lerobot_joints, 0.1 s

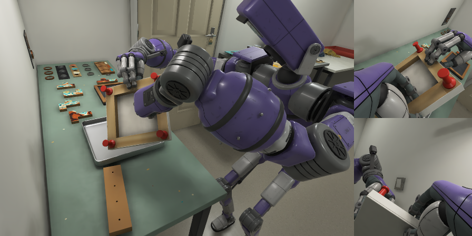R joints 113 66 -63 97 135 -32 -23, 599 -164 240, 26 74 -63, 64 35 68, 12, tips 15 33 124, 23 60 125, 7 60 125, -10 40 61. L joints 126 14 -57 58 106 -88 35, 566 -61 221, -61 -45 -65, -76 57 32, 21, tips 15 -28 124, 24 -64 126, 6 -64 125, -10 -43 56. Torso joints 300. Base. Camera 794 345 481, -49 -69 -53, -85 52 10
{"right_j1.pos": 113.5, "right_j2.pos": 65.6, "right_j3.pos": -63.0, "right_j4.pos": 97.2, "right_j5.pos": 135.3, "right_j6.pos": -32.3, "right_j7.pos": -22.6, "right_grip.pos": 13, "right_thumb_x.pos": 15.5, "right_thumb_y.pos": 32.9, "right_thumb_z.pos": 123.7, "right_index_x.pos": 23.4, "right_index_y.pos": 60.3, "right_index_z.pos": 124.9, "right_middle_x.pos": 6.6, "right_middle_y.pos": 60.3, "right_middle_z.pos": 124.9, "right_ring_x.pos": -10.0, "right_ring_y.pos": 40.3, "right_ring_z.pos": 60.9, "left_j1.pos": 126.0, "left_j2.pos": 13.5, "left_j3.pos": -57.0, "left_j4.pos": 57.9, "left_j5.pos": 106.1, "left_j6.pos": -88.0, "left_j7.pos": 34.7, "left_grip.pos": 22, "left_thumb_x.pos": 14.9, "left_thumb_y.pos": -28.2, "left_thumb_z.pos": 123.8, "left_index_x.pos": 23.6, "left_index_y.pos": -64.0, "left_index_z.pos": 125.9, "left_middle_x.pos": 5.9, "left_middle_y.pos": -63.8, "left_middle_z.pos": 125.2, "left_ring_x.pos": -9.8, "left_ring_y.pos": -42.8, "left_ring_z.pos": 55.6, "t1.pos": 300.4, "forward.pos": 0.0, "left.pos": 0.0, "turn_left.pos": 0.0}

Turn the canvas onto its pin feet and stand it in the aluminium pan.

{"right_j1.pos": 113.5, "right_j2.pos": 65.7, "right_j3.pos": -63.0, "right_j4.pos": 97.3, "right_j5.pos": 135.3, "right_j6.pos": -32.3, "right_j7.pos": -22.6, "right_grip.pos": 0, "right_thumb_x.pos": 17.5, "right_thumb_y.pos": 53.9, "right_thumb_z.pos": 115.7, "right_index_x.pos": 21.4, "right_index_y.pos": 49.3, "right_index_z.pos": 120.9, "right_middle_x.pos": 5.6, "right_middle_y.pos": 49.3, "right_middle_z.pos": 119.9, "right_ring_x.pos": -10.0, "right_ring_y.pos": 41.3, "right_ring_z.pos": 57.9, "left_j1.pos": 126.0, "left_j2.pos": 13.6, "left_j3.pos": -56.9, "left_j4.pos": 58.1, "left_j5.pos": 106.1, "left_j6.pos": -87.8, "left_j7.pos": 34.6, "left_grip.pos": 6, "left_thumb_x.pos": 16.5, "left_thumb_y.pos": -60.2, "left_thumb_z.pos": 110.9, "left_index_x.pos": 20.7, "left_index_y.pos": -43.2, "left_index_z.pos": 117.9, "left_middle_x.pos": 5.2, "left_middle_y.pos": -46.0, "left_middle_z.pos": 116.4, "left_ring_x.pos": -9.9, "left_ring_y.pos": -42.9, "left_ring_z.pos": 56.0, "t1.pos": 300.5, "forward.pos": 0.0, "left.pos": 0.0, "turn_left.pos": 0.0}
